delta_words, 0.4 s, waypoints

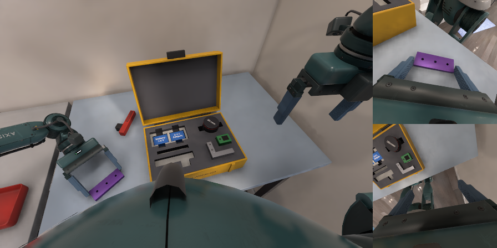R 246 234 216, 1 100 0, 100 -1 8, 110. L -260 490 182, 60 60 -53, -66 0 -75, 99. Base. Head -5 50. Camera 507, 0 77 64, 100 0 0

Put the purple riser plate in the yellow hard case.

L right 16 up 55 away 5 tipaway 5 cw 3 tipleft 5 close 11 B500500500
